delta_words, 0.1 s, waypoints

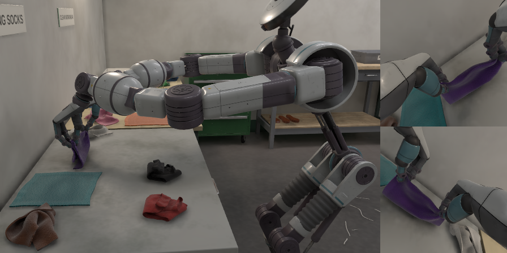R -465 484 1521, -21 97 -7, -93 -22 -28, 0, tips 22 51 152, 30 69 155, 6 66 153. L -468 489 1340, 10 99 0, 99 -10 4, 1, tips 21 -45 155, 31 -67 156, 6 -65 156. Base. Camera 1394, 0 30 95, 100 -1 0

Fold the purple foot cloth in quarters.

R left 29 up 22 near 5 tipaway 1 cw 1 tipright 5t501509497i500491497m500498499 L left 11 up 25 near 6 cw 1 tipleft 6 close 1t501480494i499513495m501508496 B499500500
